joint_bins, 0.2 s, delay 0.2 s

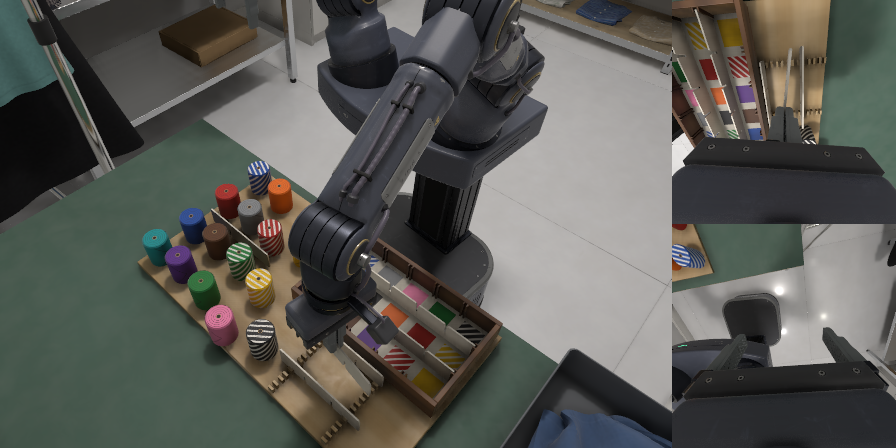R joints -10 -13 -13 121 -24 73 5, 281 -301 261, 0 0 -100, 0 -100 0, 110. L joints 1 47 -21 65 -5 64 73, 585 343 126, 0 0 -100, 100 -8 0, 1. Torso joints 502. Base. Camera 806 611 780, -43 -49 -76, -75 66 -1

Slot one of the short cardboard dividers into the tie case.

128 128 128 128 128 128 128 255 129 119 134 143 120 122 105 0 128 128 128 128
